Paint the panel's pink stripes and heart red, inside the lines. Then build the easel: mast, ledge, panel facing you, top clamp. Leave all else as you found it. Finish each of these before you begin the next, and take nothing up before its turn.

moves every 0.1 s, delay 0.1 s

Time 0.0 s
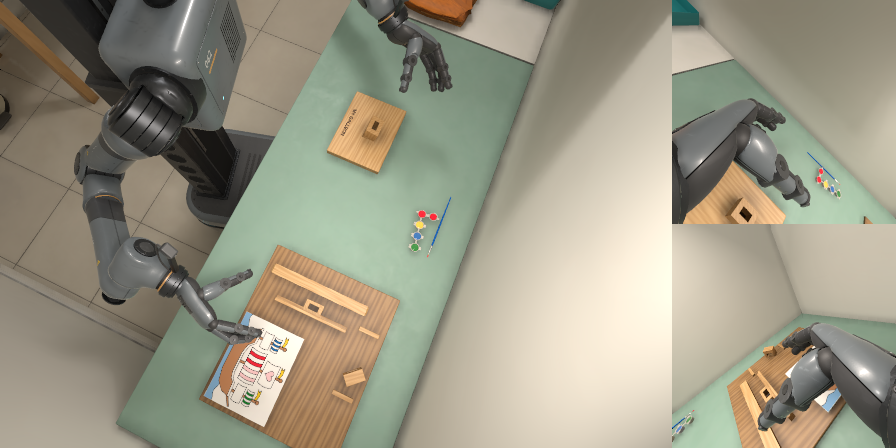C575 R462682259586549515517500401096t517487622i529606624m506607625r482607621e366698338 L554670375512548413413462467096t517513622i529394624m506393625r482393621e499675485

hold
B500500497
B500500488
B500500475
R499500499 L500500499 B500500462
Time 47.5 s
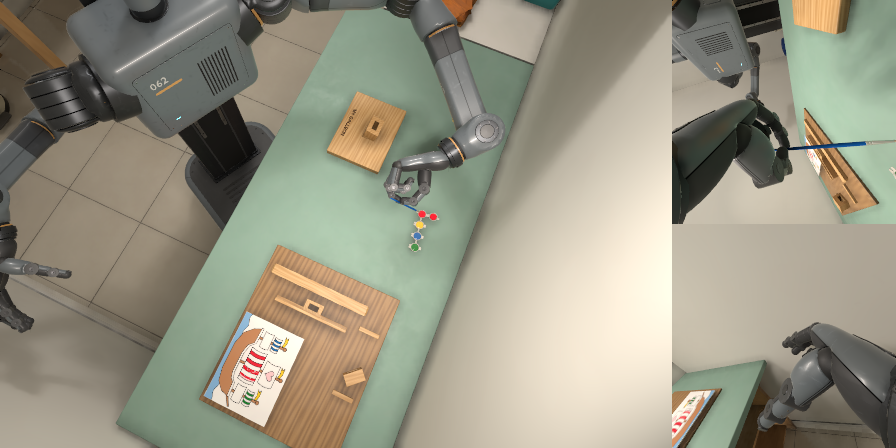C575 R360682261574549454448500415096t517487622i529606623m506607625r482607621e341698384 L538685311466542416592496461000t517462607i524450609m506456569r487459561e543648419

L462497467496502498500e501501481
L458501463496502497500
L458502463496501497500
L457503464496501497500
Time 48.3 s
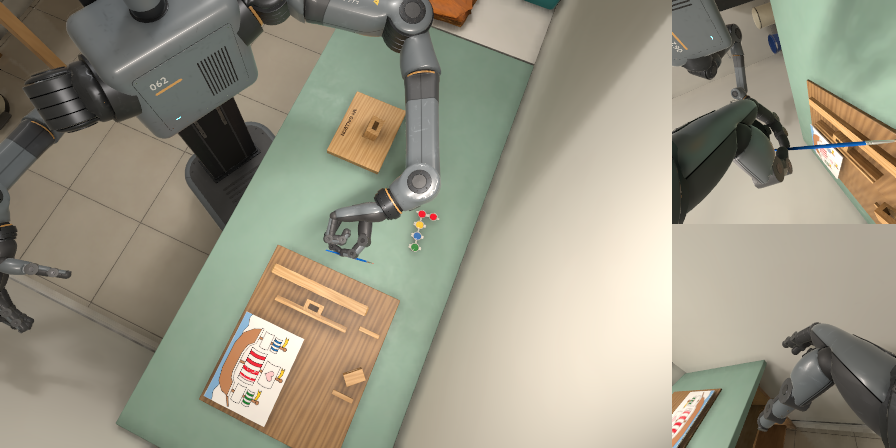C575 R360682261574549454447500415096t517487622i529606624m506607625r482607621e341698384 L504684282465536414589484457000t517462607i524450609m506456569r487459561e542651399

L473500479497501498500
L467499474496501497500e492500473
L460500469495501496500e489500469
L457501467495501496500e485503465
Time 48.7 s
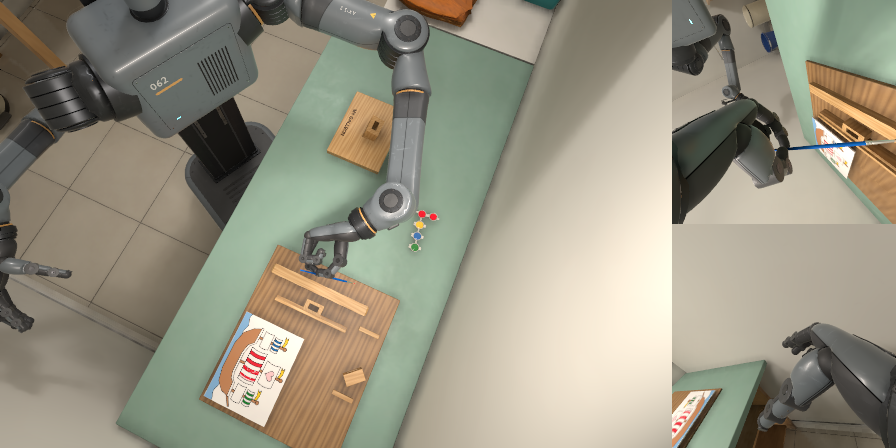C575 R360682261574549454448500415096t517487622i529606623m506607625r482607621e341698384 L492684271465533412587478457000t517462607i524450609m506456569r487459561e540652389

L458500468494501497500e483504465
L463499471494501497500
L470501477496500497500
L475501481496500498500
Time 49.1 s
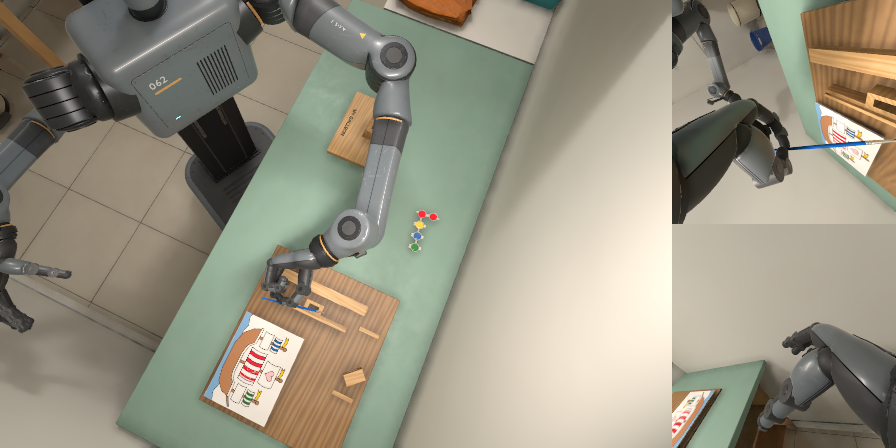C575 R360682261574549454447500415096t517487622i529606623m506607625r482607621e341697384 L474684257465528411585470457000t517462607i524450609m506456569r487459561e533654374

L472501480495500498500
L466501475494501498500
L459503470493501498500
L456504467492500498500
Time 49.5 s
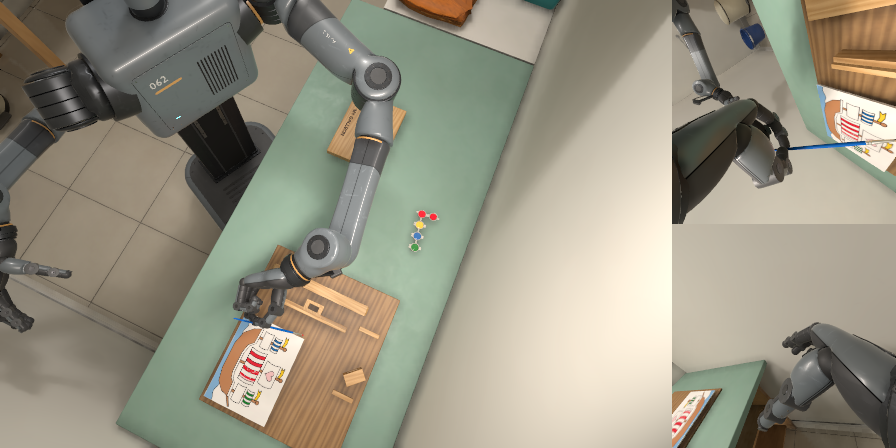C575 R360682261574549454447500415096t517487622i529606624m506607625r482607621e341697384 L461684247465522409584464459000t517462607i524450609m506456569r487459561e525655364

L455504467491500498500
L457505468491500498500
L463511472492500498500
L470516477493500499500
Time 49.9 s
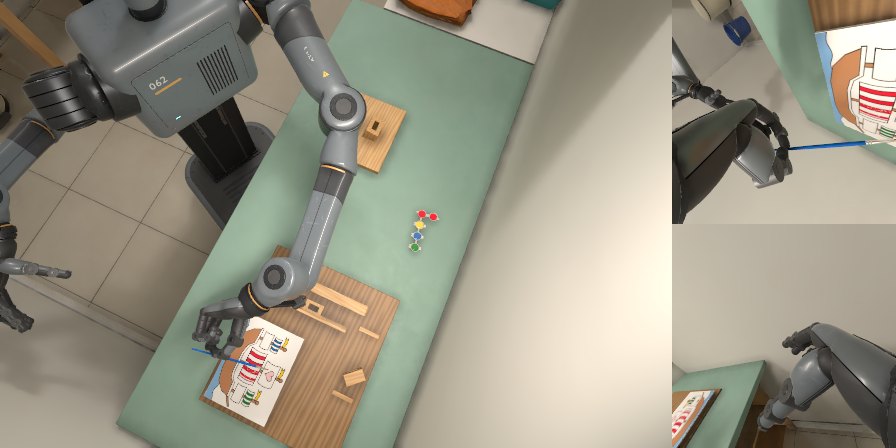C575 R360682261574549454447500415096t517487622i529606623m506607625r482607621e341697384 L442686232464511407582457463000t517462607i524450609m506456569r487459561e508660351

L483519487
L495519496498499500500
L501512500
hold
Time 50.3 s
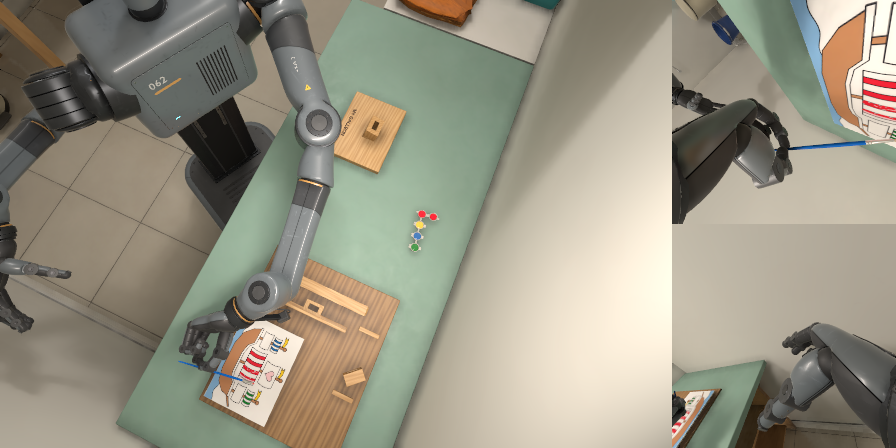C575 R360682261574549454447500415096t517487622i529606624m506607625r482607621e341697384 L436694227465507407582454466000t517462607i524450609m506456569r487459561e496666347

hold
L500500500
L500501500
L500504501
L499507502
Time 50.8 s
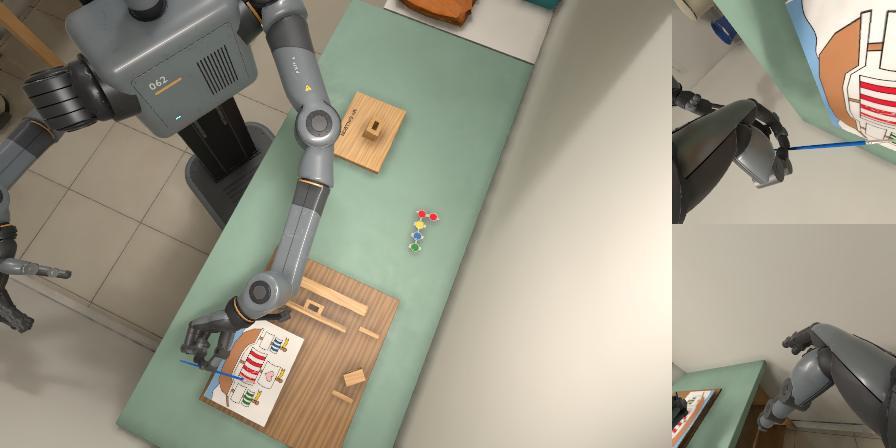C575 R360682261574549454448500415096t517487622i529606624m506607625r482607621e341697384 L436694228465506407582454466000t517462607i524450609m506456569r487459561e496667347

L497506502
L496504501
L496505501
L495506502
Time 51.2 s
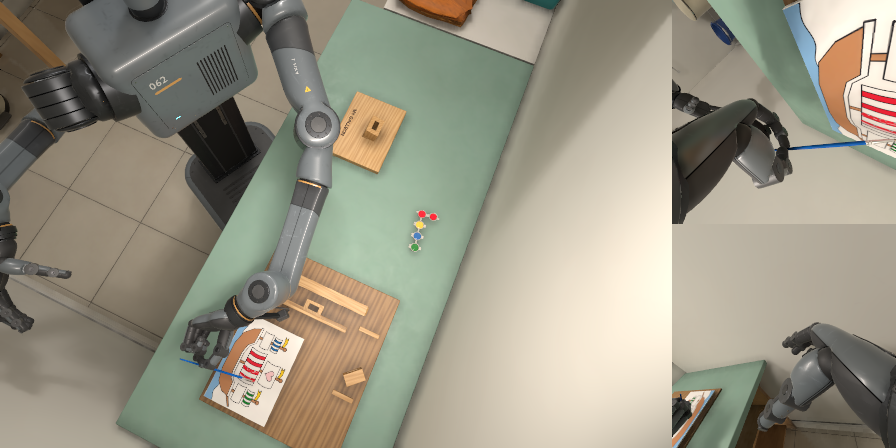C575 R360682261574549454448500415096t517487622i529606623m506607625r482607621e341697384 L434697228465506407582454466000t517462607i524450609m506456569r487459561e495669347

L493504502
L491501503
L491500503
L492500503
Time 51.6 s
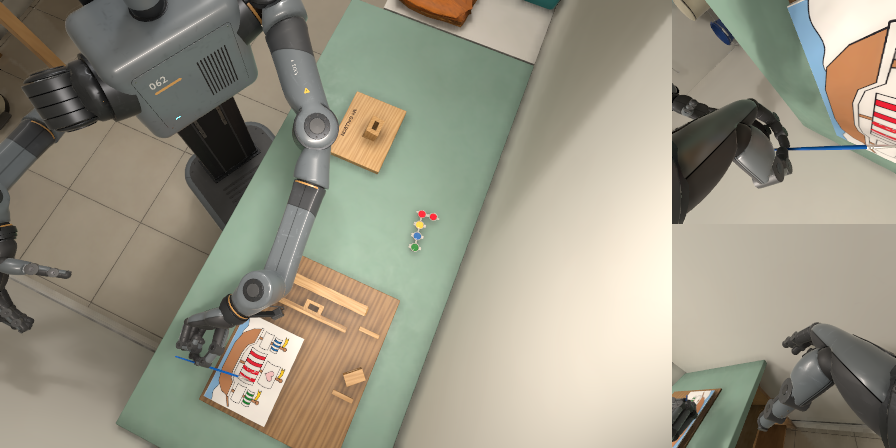C575 R360682261574549454448500415096t517487622i529606624m506607625r482607621e341697384 L431698229465506407582454466000t517462607i524450609m506456569r487459561e494670347

L492500504
L492499505
L492499505
L493500505
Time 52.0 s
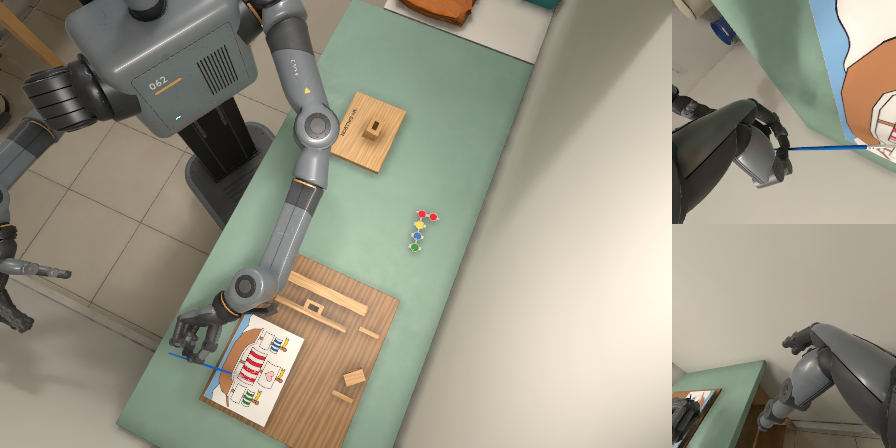C575 R360682261574549454448500415096t517487622i529606624m506607625r482607621e341697384 L427698231465506407582454466000t517462607i524450609m506456569r487459561e495670348

L495500504
L497499503
L499496502
L503493499
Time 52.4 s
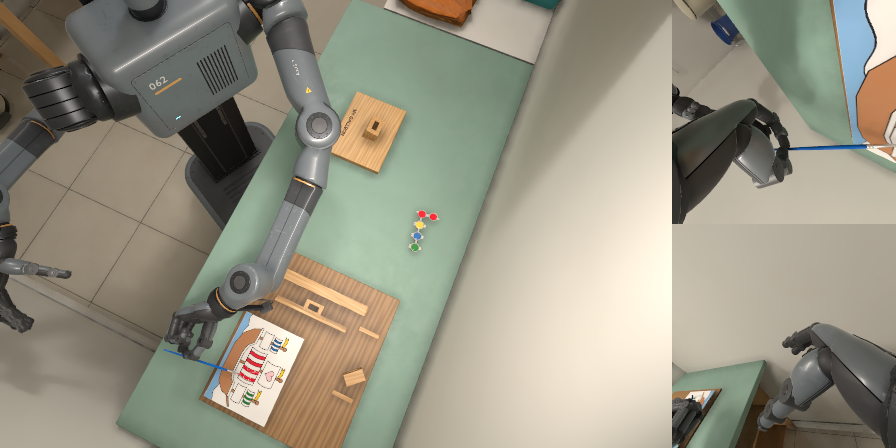C575 R360682261574549454448500415096t517487622i529606624m506607625r482607621e341697384 L425698232465506407582454466000t517462607i524450609m506456569r487459561e496670348

L518494491
L532497484
L524501488
L506503496
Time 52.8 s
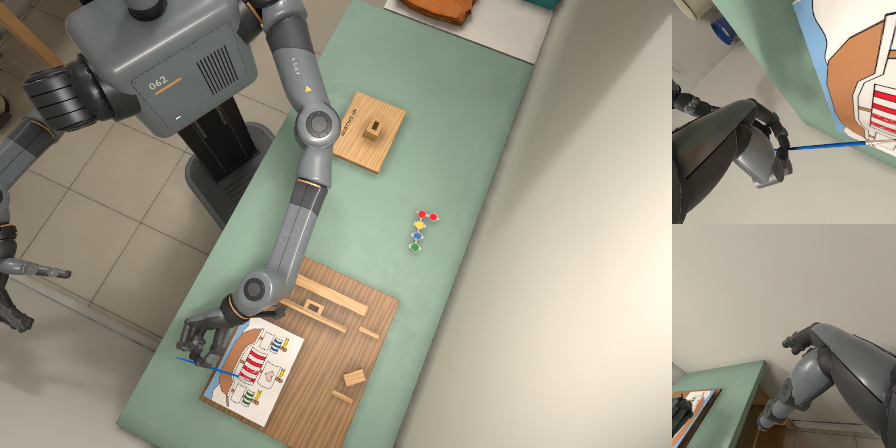C575 R360682261574549454448500415096t517487622i529606624m506607625r482607621e341697384 L434696228465506407582454466000t517462607i524450609m506456569r487459561e496669347

L496505501
L495505502
L493504502
L491502502
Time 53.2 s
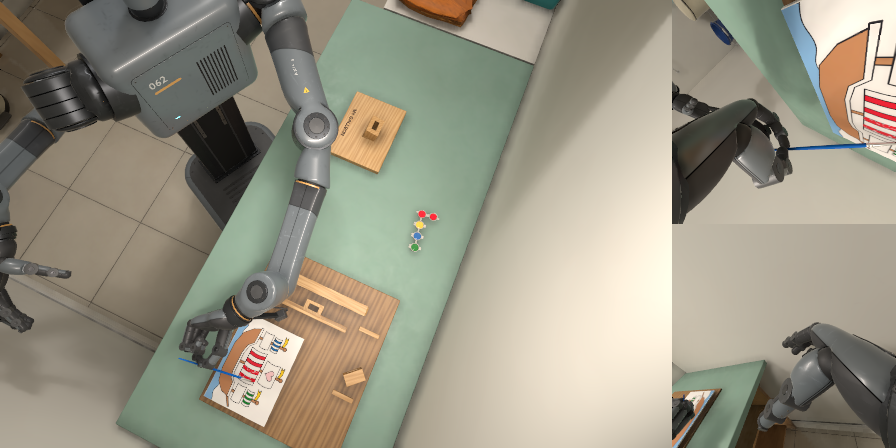C575 R360682261574549454448500415096t517487622i529606624m506607625r482607621e341697384 L433698228465506407582454466000t517462607i524450609m506456569r487459561e494669347

L491500503
L491500503
L492500504
L492500505
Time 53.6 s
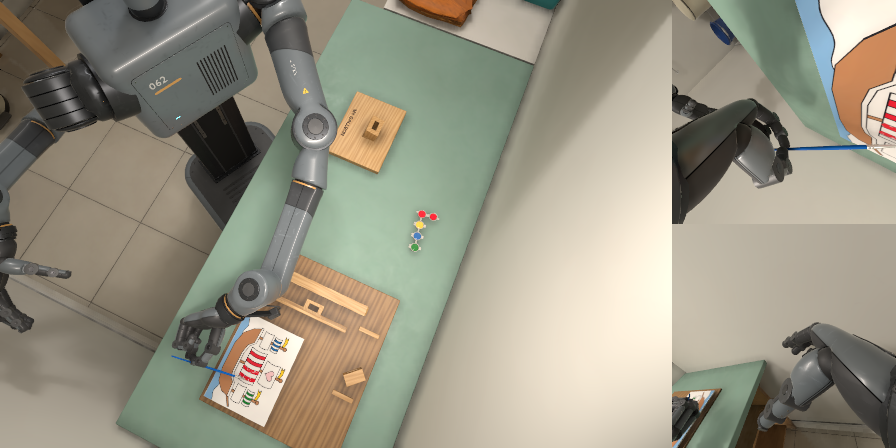C575 R360682261574549454448500415096t517487622i529606623m506607625r482607621e341697384 L429698229465506407582454466000t517462607i524450609m506456569r487459561e494670347

L493499505
L493500505
L494500505
L497499503
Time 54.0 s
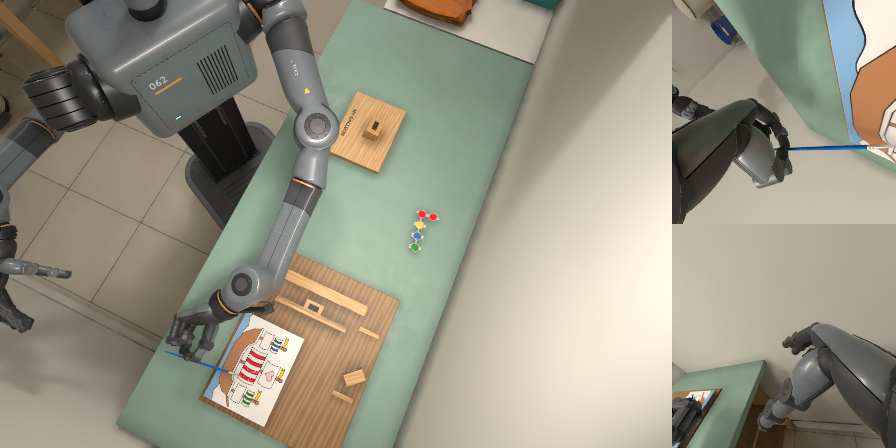C575 R360682261574549454448500415096t517487622i529606624m506607625r482607621e341697384 L426698232465506407582454466000t517462607i524450609m506456569r487459561e495670348

L498495501
L503492500
L520494499
L539497498
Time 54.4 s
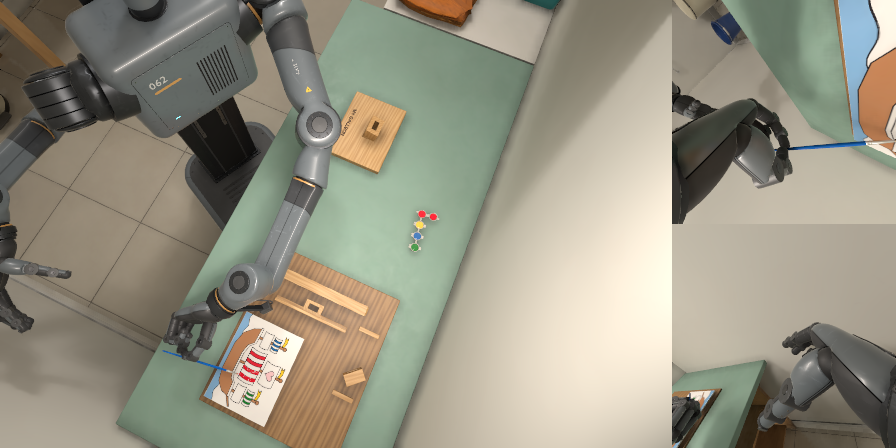C575 R360682261574549454448500415096t517487622i529606624m506607625r482607621e341697384 L426696232465506407582454466000t517462607i524450609m506456569r487459561e496669348

L547499497
L545500497
L525502498
L505503500
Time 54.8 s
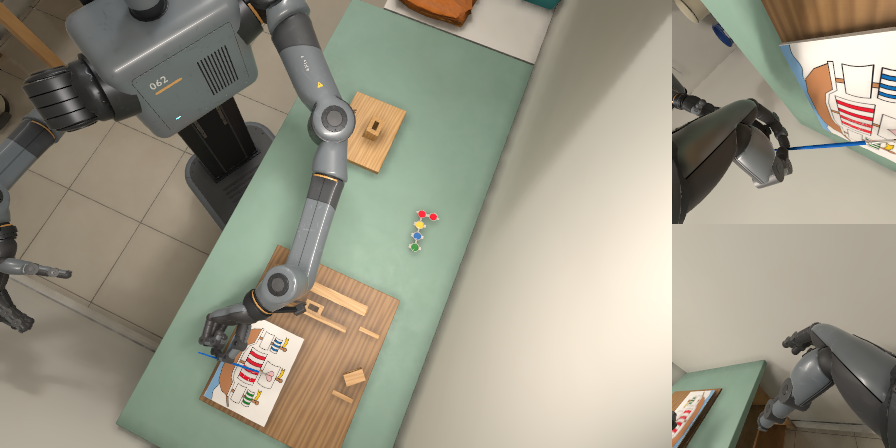C575 R360682261574549454448500415096t517487622i529606623m506607625r482607621e341697384 L445696231465506407582454466000t517462607i524450609m506456569r487459561e503669351

L495504501
L495506502
L494504503
L493501503
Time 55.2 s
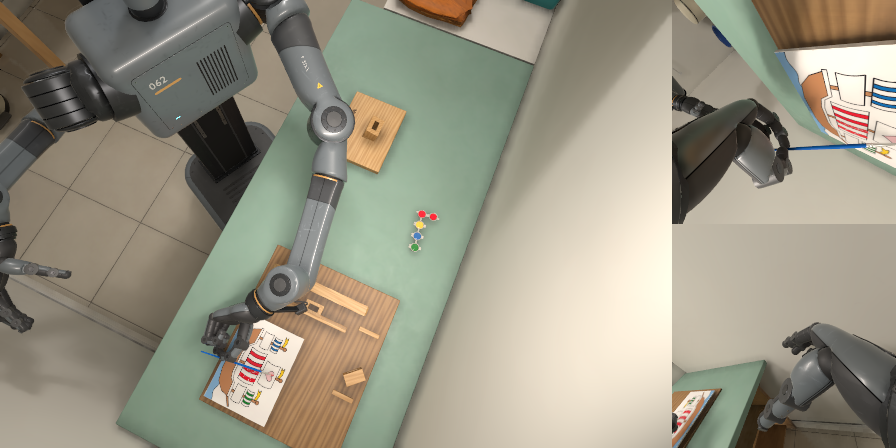C575 R360682261574549454448500415096t517487622i529606623m506607625r482607621e341697384 L444698232465507407582454466000t517462607i524450609m506456569r487459561e503670351

L494500503
L496500502
L498496501
L499492501
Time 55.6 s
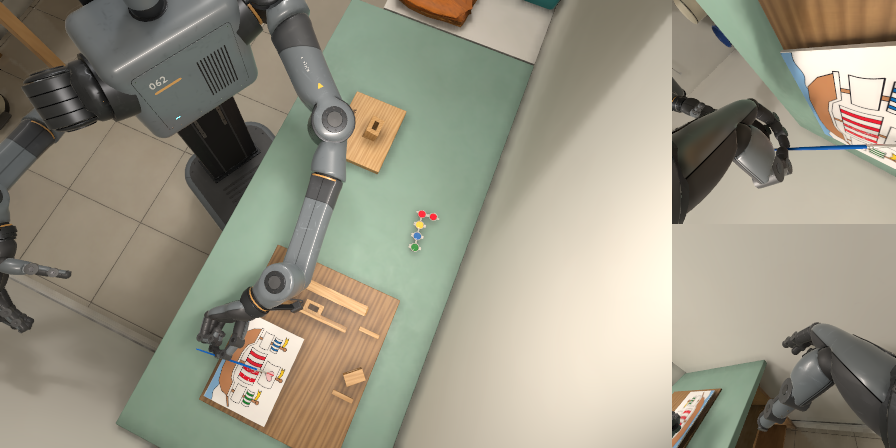C575 R360682261574549454448500415096t517487622i529606624m506607625r482607621e341697384 L442698232465506407582454466000t517462607i524450609m506456569r487459561e503670351

L500493500
hold
L500500500
hold
L502500500
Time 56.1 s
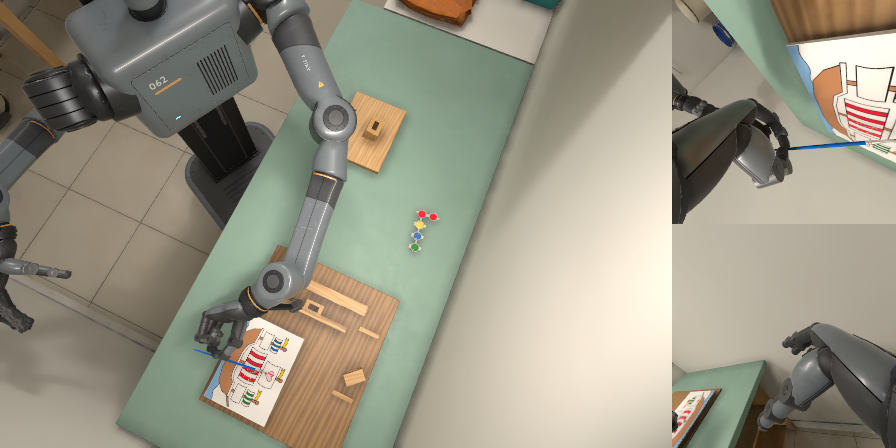C575 R360682261574549454448500415096t517487622i529606623m506607625r482607621e341697384 L441696233465506407582454466000t517462607i524450609m506456569r487459561e504669351

L509500498
L515501496
L510502497
L501502499
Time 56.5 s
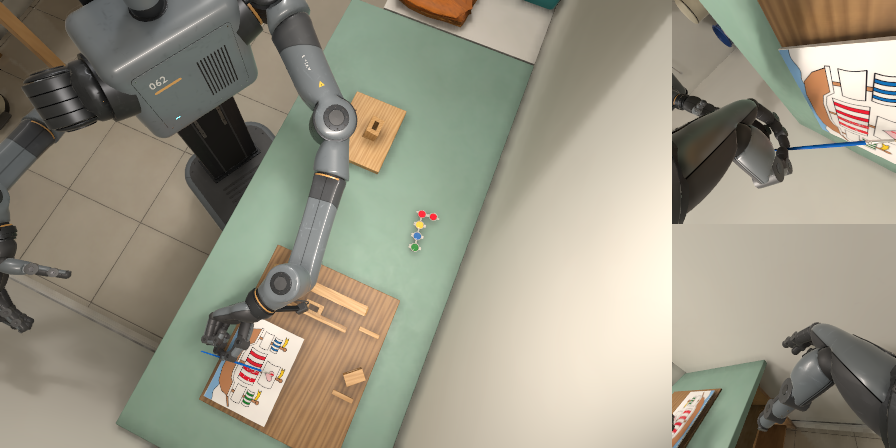C575 R360682261574549454448500415096t517487622i529606624m506607625r482607621e341697384 L445696232465506407582454466000t517462607i524450609m506456569r487459561e504669351

L496504501
L495506502
L494504503
L494501503
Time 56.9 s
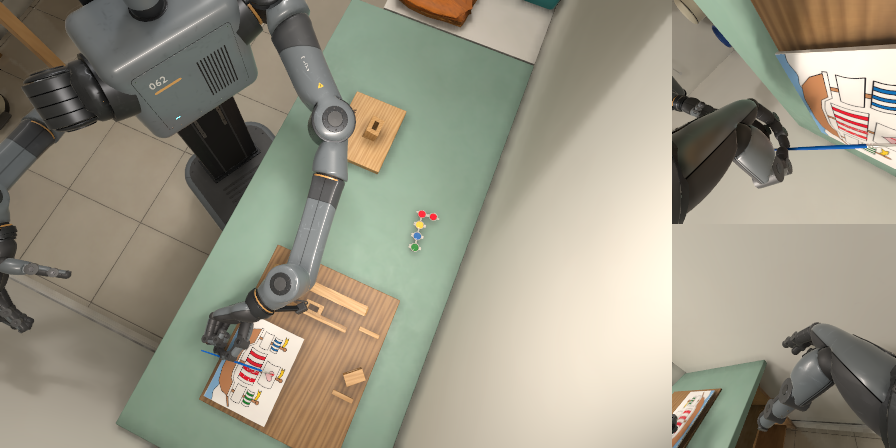C575 R360682261574549454448500415096t517487622i529606623m506607625r482607621e341697384 L444698232465506407582454466000t517462607i524450609m506456569r487459561e503670351

L495500503
L497500502
L498496501
L501492500
